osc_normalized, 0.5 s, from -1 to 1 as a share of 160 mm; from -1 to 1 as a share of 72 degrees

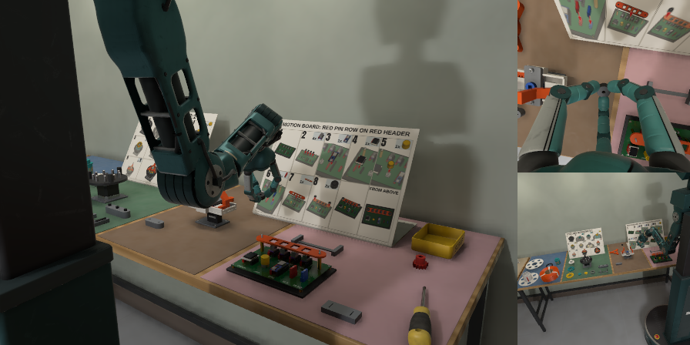R 560 110 107, 36 9 -93, -41 -88 -24, 16, tips 0 -16 152, 14 8 152, -15 9 152. Base. Camera -302 -436 414, 82 52 -24, 54 -84 -2

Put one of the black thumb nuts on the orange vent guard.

[-0.001, -0.008, 0.002, 0.000, 0.000, 0.000, 0.98, 0.000, 0.000, 0.000, 0.000, 0.000, 0.000, 0.000, 0.000, 0.000, -0.563, 0.036, -0.106]
